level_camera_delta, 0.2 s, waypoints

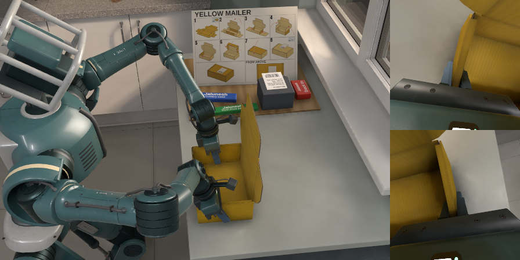R 39 1035 838, 43 90 3, 6 0 -100, 9. L 24 1035 1081, 19 98 1, 6 0 -100, 13. Base. Camera 1056, -3 64 77, 100 5 0

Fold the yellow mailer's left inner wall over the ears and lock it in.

R501502500500500499497 L500498499501500491500
